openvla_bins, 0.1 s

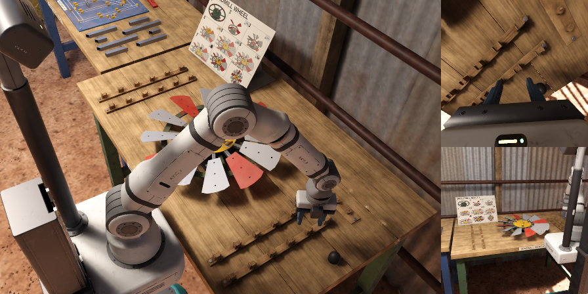R 272 225 1310, -2 68 73, 100 7 -3, 51. Base. Camera 1202, 2 -68 -73

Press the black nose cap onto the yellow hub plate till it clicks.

141 141 123 129 135 136 118 128 128 128
